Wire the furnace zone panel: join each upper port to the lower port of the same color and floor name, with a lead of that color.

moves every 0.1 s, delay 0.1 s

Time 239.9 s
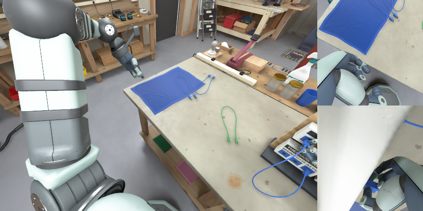C548 R640618311478506597490599492008t511526590i515556593m506537553r492536547e620561207 L482581361557557441501428431019t514483590i514438591m505464563r492466556e456515308 E532549

R498499499t502499500i500499499m500500505r500499505
R495500498502502497500m500500504r500499504
R492500496505503494500t501500500m500499504
R491500494506503493500
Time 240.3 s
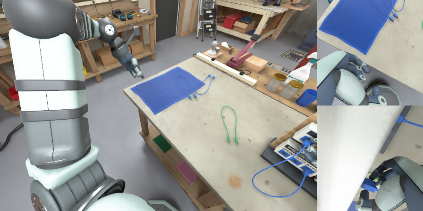C548 R639618311479506598492599493013t513522591i514558591m506537560r492534554e620561206 L482581361557557441501428431019t514483590i514438591m505464563r492466556e456515308 E532549

R491500495506503493500r500500501
R494500497504502496500
hold
hold
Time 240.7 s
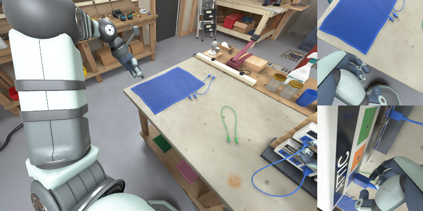C548 R636618309484499599501600501013t514522591i514558591m506536562r492534555e620563200 L482581361557557441501428430019t514483590i514438591m505464563r492466556e456515308 E532549

Rt500501500i500498500
Rt501505500i501495500
hold
Ri500495500
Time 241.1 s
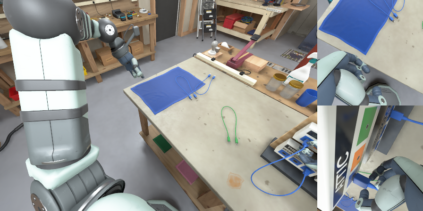C548 R636618309484499599501600501011t514523591i514556591m506536562r492534555e620563200 L482581361557557441501428431019t514483590i514438591m505464563r492466556e456515308 E532549

Ri500495501
R499499499t500501500i501495500
Rt500502500i500500499
Rt500499499i500499499
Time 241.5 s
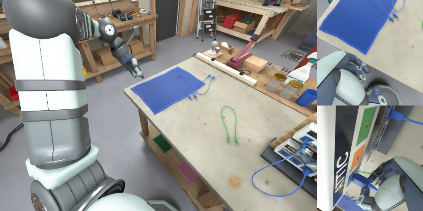C548 R636618309484499599500600501004t515527591i515550592m506536562r492534555e620563200 L482581361557557441501428431019t514483590i514438591m505464563r492466556e456515308 E532549

Rt501509495i502488494m500500499r500500499
Rt502519488i504479486m500500497r500500497
Rt504526482i507475479
Rt503525482i506476480m500500497
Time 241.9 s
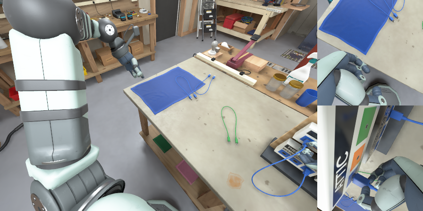C548 R636618309484499599500600501003t515527590i515549592m506536561r492534554e620563200 L482581361557557441501428431019t514483590i514438591m505464563r492466556e456515308 E532549

Rt503522486i505479484m500500497r500500498
Rt502519488i504480486r500500498
Rt502515491i504483489m500500497r500500498
Rt501512493i503486491r500500498
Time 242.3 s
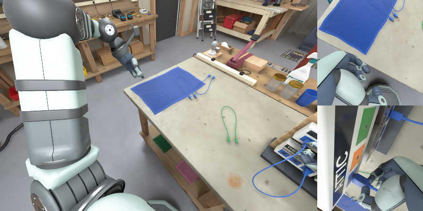C548 R636618309484499599501600501002t515528591i515549592m506536557r492534551e620563200 L482581361557557441501428430019t514483590i514438591m505464563r492466556e456515308 E532549

Rt501514492i503485490m500500497r500500498
Rt502516491i504484489r500501498
R500499501t503520487i505480485m500501498r500501498
R502499502500499500500t502519488
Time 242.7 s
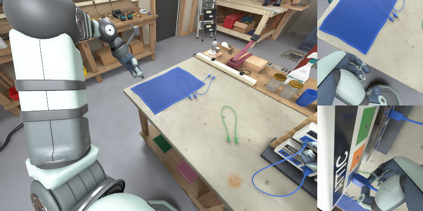C548 R636618309484499599501600501002t515528591i515549592m506536554r492534549e620563200 L482581361557557441501428430019t514483590i514438591m505464563r492466556e456515308 E532549

R503499502499499501500m500501499r500501499
R504498503498500502500t503522485i505478482
R505497503497500504500t504524483i506476480r500501499
R505497504497500504500t505526480i507475477
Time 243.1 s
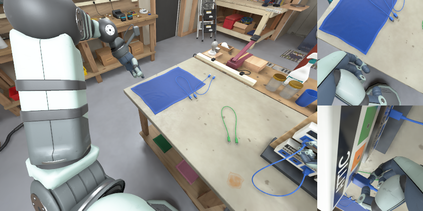C548 R637618310482501598498600498003t514528590i515549592m506538553r492535547e621563202 L483581362557557441501428430019t514483590i514438591m505464563r492466556e457515309 E532549

R505497503497501504500t505526480
R505497503496501504500
R506497503497501504500t506525481i507474476
R506497503
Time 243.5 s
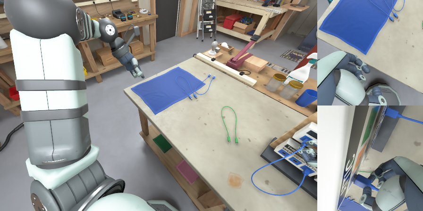C548 R637618310482506598491599492002t512529590i515550593m506538552r492536547e621561205 L483581362557557441501428430019t514483590i514438591m505464563r492466556e457515309 E532549

R506497504500500501500
R506496504
R506496504
R507496504
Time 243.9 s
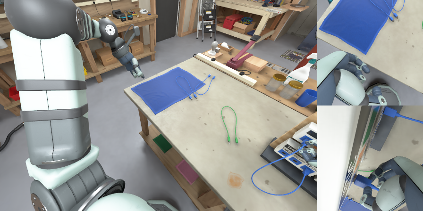C548 R638618311482507598489599491002t512530590i515550593m506538552r492536547e621561207 L483581362557557441501428430019t514483590i514438591m505464563r492466556e457515309 E532549

hold
R505497501
R504497500
hold
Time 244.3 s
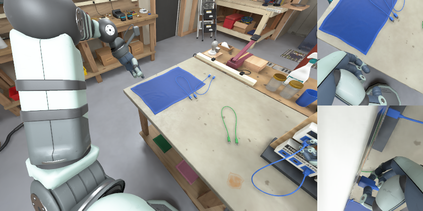C548 R638618311482507598489599491002t512530590i515550593m506538552r492536547e620561206 L483582361557557441501428431019t514483590i514438591m505464563r492466556e456515308 E532549

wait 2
Rt507524483i507473475
hold
R504498501
R505498502501501499500
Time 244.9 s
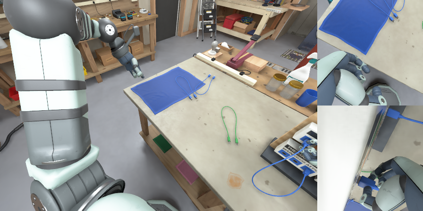C548 R639618311482507598489599491002t512530590i515550593m506538552r492536547e620561207 L483581361557557441501428430019t514483590i514438591m505464563r492466556e456515308 E532549

R506498503501501498500
R507498503502500498500
R507499503
R508499503502501498500
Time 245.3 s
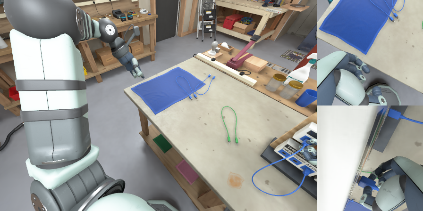C548 R639618312481506598491599492002t512530590i515551593m506538552r492536547e621561208 L483581362557557441501428430019t514483590i514438591m505464563r492466556e457515309 E532549

R508499503
hold
R506498502
R507498503
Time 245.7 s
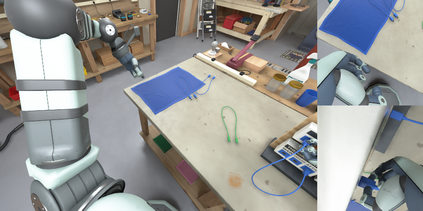C548 R640618312482506598492599493002t512530589i515550593m506538552r492536547e621561208 L483582362557557441501428431019t514483590i514438591m505464563r492466556e457515309 E532549

hold
hold
R502501500500500500500
R503499500t509524483i508473474
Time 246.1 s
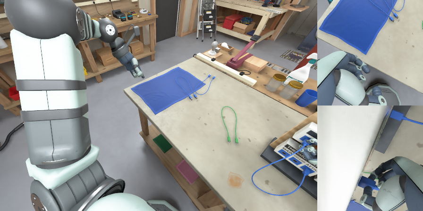C548 R640618312482506598492599493002t512530589i515550593m506538552r492536547e621561208 L483581362557557441501428430019t514483590i514438591m505464563r492466556e457515309 E532549

R504498501
R503497500501501499500
R502498499t507519488i506477482
Rt502507497i502491495
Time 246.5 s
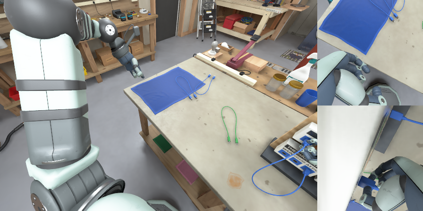C548 R640618312482506598492599493002t513529590i515550593m506538552r492536547e621561207 L483581362557557441501428431019t514483590i514438591m505464563r492466556e457515309 E532549

Rt499500500i500501500
Rt500499500
Rt500499500
Rt500499500i500501500
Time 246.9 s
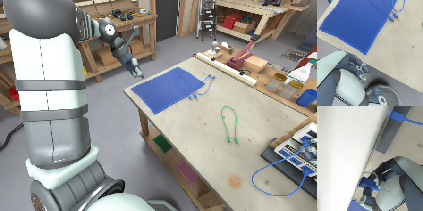C548 R640618312482505598492599493004t512528590i515552593m506538552r492536547e620561206 L483581361557557441501428431019t514483590i514438591m505464563r492466556e456515308 E532549

Rt500497500i500503500
Rt500492500i499507499m500499503r500499502
Rt501494501i499505499m500500505r500498505
Rt502497501i500502499m500500505r500498505
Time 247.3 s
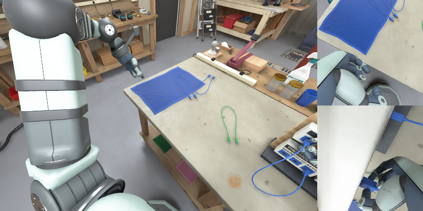C548 R640618311482505598492599493011t512523590i514556593m506537554r492535548e620561206 L482581361557557441501428430019t514483590i514438591m505464563r492466556e456515308 E532549

R499499499m500500505r500499505
R498499497m500500505r500500504
R497499494
R495499488r500500502
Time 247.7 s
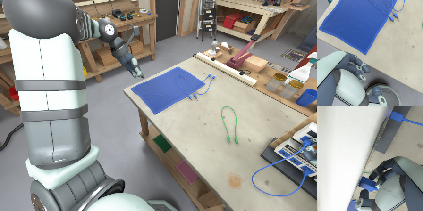C548 R639618311482505598492599493013t514522591i515557592m506537561r492534554e620561206 L482581361557557441501428431019t514483590i514438591m505464563r492466556e456515308 E532549

R492499482
R487499474
R482499469
R477499466
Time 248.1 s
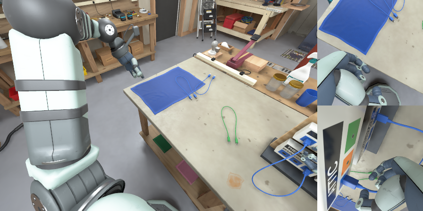C548 R635618302483505598492599493013t514522591i515557592m506537562r492534555e619562197 L482581361557557441501428431019t514483590i514438591m505464563r492466556e456515308 E532549

R473500466
R475501473498499498500
R482503483496498496500t500498500i499501500
R493505497493497493500t500495500i499505500
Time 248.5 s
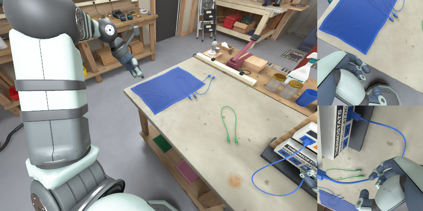C548 R626618289482507598494599492013t514522591i515557592m506537562r492534555e616569181 L482581361557557441501428430019t514483590i514438591m505464563r492466556e456515309 E532549

R503508509491497491500
R509510514489497489500
R511509512489497487500
R508508505489496486500
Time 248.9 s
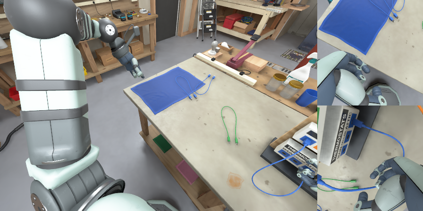C548 R627623292480524595510597478020t514517591i514562592m506537562r492534555e618563188 L483582361557557441501428431019t514483590i514438591m505464563r492466556e456515308 E532549

R505508497489496485500
R503506492489496485500
R502506489489496486500
R503506489489496486500
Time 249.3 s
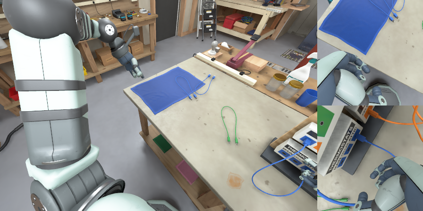C548 R630627291482543588533587464020t514517591i514562592m506537562r492534555e618556197 L482581361557557441501428430019t514483590i514438591m505464563r492466556e456515308 E532549

R504504490490496485500
R505503489490495485500
R505502487490495485500
R506501486490495485500
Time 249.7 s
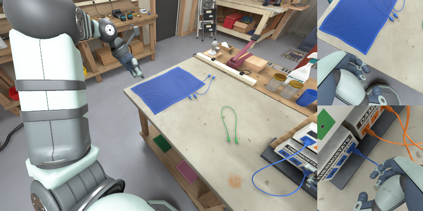C548 R633630286488560579554571454020t514517591i514562592m506537562r492534555e617551201 L482581361557557441501428431019t514483590i514438591m505464563r492466556e456515308 E532549

R507500487490496485500
R506500487490495485500
R507499488491495486500e498495510
R507498487491495486500e498495510
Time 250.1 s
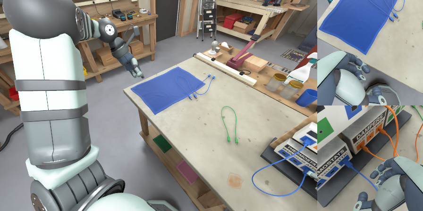C548 R636631280497573569571549450020t514517591i514562592m506537562r492534555e616547206 L482581361557557441501428431019t514483590i514438591m505464563r492466556e456515308 E532549

R507497487490495485500e497492513
R507496488491496486500e497493512
R506497490493497489500
R504497492495497492500
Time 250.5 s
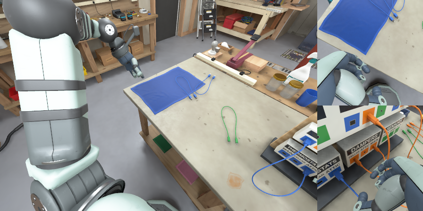C548 R640630275509580559583526450020t514517591i514562592m506537562r492534555e615544209 L482581361557557441501428431019t514483590i514438591m505464563r492466556e456515308 E532549

R502498495497498495500
hold
hold
R500499499500500500500
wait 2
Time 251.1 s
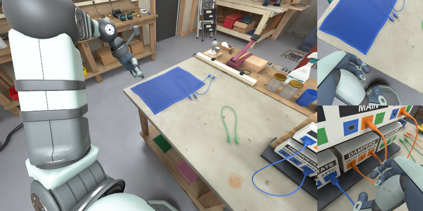C548 R642629273513582556585519452020t514517591i514562592m506537562r492534555e614543211 L482581361557557441501428431019t514483590i514438591m505464563r492466556e456515308 E532549

R499500499 B501494495
B502485487
B504474478
R505502496 B505463469
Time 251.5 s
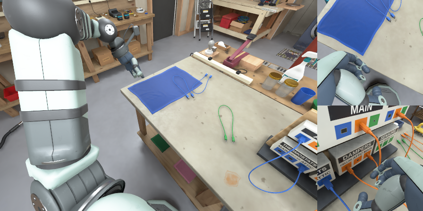C548 R642629273514582556586519452020t514517591i514562592m506537562r492534555e616543212 L483582361558557441500428431019t514483590i514438591m505464563r492466556e456515307 E532549

B506455462
B507448457
B507444453
B507441450
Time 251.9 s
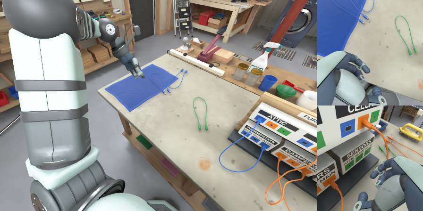C548 R642630273513582556585519452020t514517591i514562592m506537562r492534555e612543214 L483581361557557441501428431019t514483590i514438591m505464563r492466556e452514308 E532549

B507441450
B507443452
B507447454
B506452459
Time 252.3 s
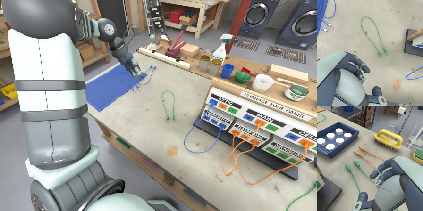C548 R641630273513582556585519452020t514517591i514562592m506537562r492534555e611543214 L482581361557557441501428431019t514483590i514438591m505464563r492466556e451515308 E532549

B505459465
B504468473
B503479482
B502489491
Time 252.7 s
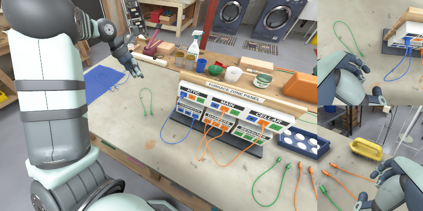C548 R640630273513582556585520452020t514517591i514562592m506537562r492534555e611543213 L482581361557558441501428430019t514483590i514438591m505464563r492466556e452515309 E532549

hold
hold
hold
hold
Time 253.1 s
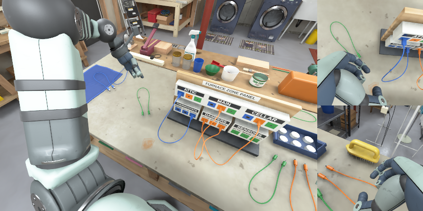C548 R641629273513582556586519452020t514517591i514562592m506537562r492534555e615543211 L482581361557557441501428431019t514483590i514438591m505464563r492466556e456515308 E532549

hold
hold
hold
hold
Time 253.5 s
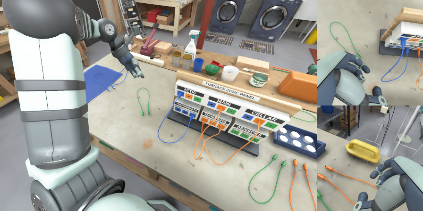C548 R641630273513582556585519452020t514517591i514562592m506537562r492534555e614543211 L482581361557557441501428430019t514483590i514438591m505464563r492466556e456515308 E532549

hold
E490500
E465500
E432500
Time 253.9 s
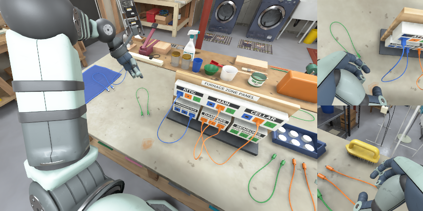C548 R641629276512582556586519454020t514517591i514562592m506537562r492534555e615543213 L480581361559557443502428431019t514483590i514438591m505464563r492466556e455515307 E531549

E402500
E385500
E387500
E406500
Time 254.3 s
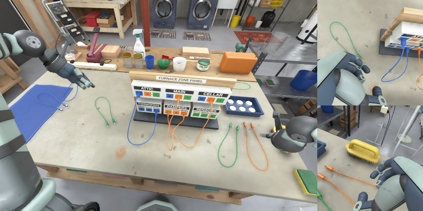C548 R611629329488582556598519492020t514517591i514562592m506537562r492534555e612543261 L429581342577557471530428437019t514483590i514438591m505464563r492466556e428515282 E507549

E440500
hold
hold
hold
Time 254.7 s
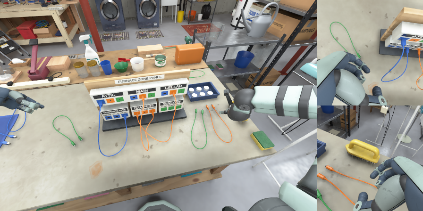C548 R581629355474582551596519518020t514517591i514562592m506537562r492534555e601543290 L403581320582557492545428447019t514483590i514438591m505464563r492466556e417515262 E492549

hold
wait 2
R500503504500501500500
R499507510500502499500
R497513519499502499500
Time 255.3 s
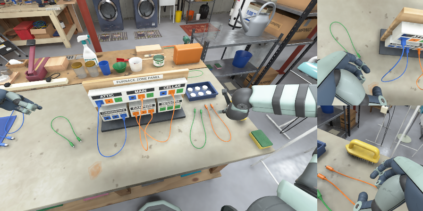C548 R580630356474582551596519518020t514517591i514562592m506537562r492534555e599543291 L402581319582557493546428448019t514483590i514438591m505464563r492466556e417515261 E492549

R496518528499503499500
R496523536499503499500
R496527540500503499500
R496528541
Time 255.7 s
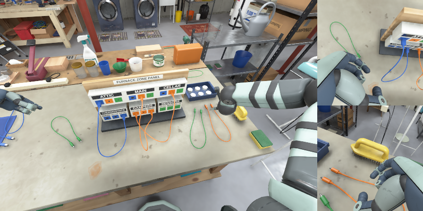C548 R579638368478583551597518514020t514517591i514562592m506537562r492534555e589548302 L402581319582557493546428448019t514483590i514438591m505464563r492466556e417515261 E492549

R497528541
R498527536501499501500
R498527530
R499525521501499501500
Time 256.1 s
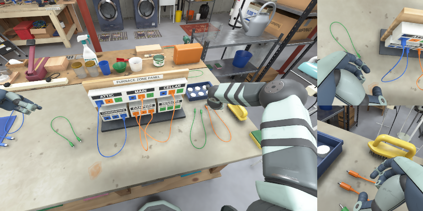C548 R577651386478583551598518513020t514517591i514562592m506537562r492534555e577561312 L402581319582557493546428448019t514483590i514438591m505464563r492466556e417515261 E492549

R499522512501499501500
R500515505
R501510500
hold
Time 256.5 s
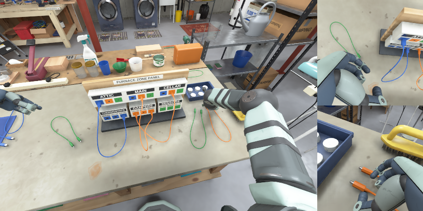C548 R576661393476582551597519514020t514517591i514562592m506537562r492534555e571571315 L402581319582557493546428448019t514483590i514438591m505464563r492466556e417515261 E492549

hold
R500499499
hold
Rt500502500i500498500
R500500499t500501499i500498499
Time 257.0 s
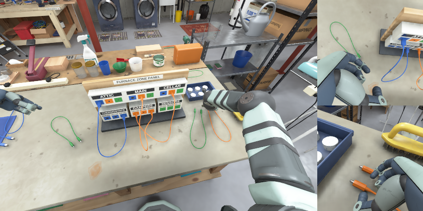C548 R576662393476582551597519514020t514517591i514562592m506537562r492534555e571572315 L402581319582557493546428448019t514483590i514438591m505464563r492466556e417515261 E492549

R500501500500499500500t500504499i501495498m500499500r500500499
R500502500t500502500i500497500m500499501r500501500
R500503501t500502500i500498500m499500500r500500499
R500504501501499500500t501505499i501495499m500500498r500500498
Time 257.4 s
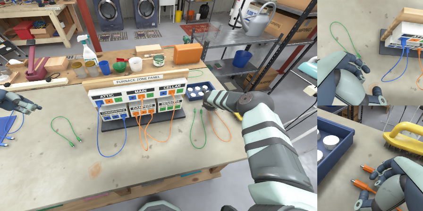C548 R576663394476582551597519515014t514520590i514558591m506536562r492534555e570573315 L402581319582557493546428448019t514483590i514438591m505464563r492466556e417515261 E492549

R500504501t500501500i500500501m499500500r500500501
R501503501500499499500t500499501i500501501m500500501r500500501
R501503501t500498501
R500504499500499500500
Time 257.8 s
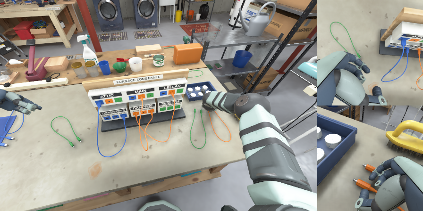C548 R576665395476582551597518517013t514522590i514557592m505536562r492534555e569575315 L402581319582557493546428448019t514483590i514438591m505464563r492466556e417515261 E492549

R500504499
R501504499
R500504499
R500505498
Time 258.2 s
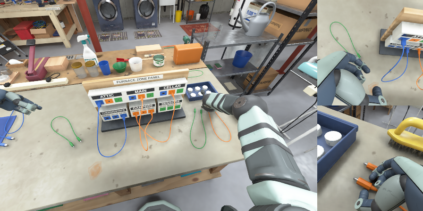C548 R576668395475582551597519517014t514521591i514558592m505537562r492534555e569577315 L402581319582557493546428448019t514483590i514438591m505464563r492466556e417515261 E492549

R500504498
R500502499
R500502499t500502500i500498500
R500503499t500505500i500495500
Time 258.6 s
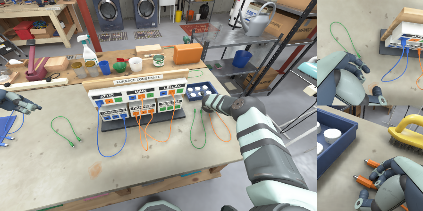C548 R576669395475582551597518517013t514521591i515557591m505537562r492534555e568579316 L402581319582557493546428448019t514483590i514438591m505464563r492466556e417515261 E492549

hold
R499503498i500496501
Rt500502500i500496501
R499503498t500502500i500495501
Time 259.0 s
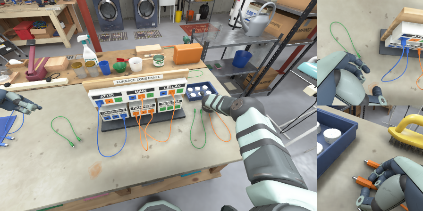C548 R576669396476582551597518517006t514526591i515552592m505537562r492534555e568580316 L402581319582557493546428448019t514483590i514438591m505464563r492466556e417515261 E492549

Rt500502500i500495500
Rt500501500i500500499
Rt501503498i501496498m500500499
Rt501507496i502492496m500500497r500500498
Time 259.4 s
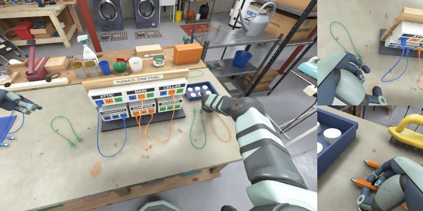C548 R576669396476582551597518517004t514527591i515549592m505537562r492534555e568580316 L402581319582557493546428448019t514483590i514438591m505464563r492466556e417515261 E492549

Rt501509495i502489495
R499501498m500500497r500500497
R499498498t501510496m500500497
R500495499r500500498
